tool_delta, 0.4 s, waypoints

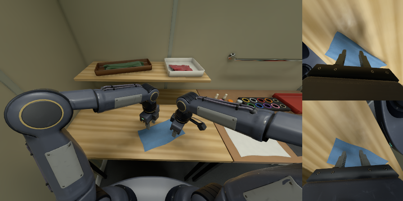R 134 489 290, -3 100 3, -58 1 -81, 40. L -2 489 336, 4 100 -3, 59 0 81, 40. Base. Head 0 42. Camera 550, 0 67 74, 100 0 0

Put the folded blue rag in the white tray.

R479543513502498554500 L487544513503496553500 B500500500 E500500
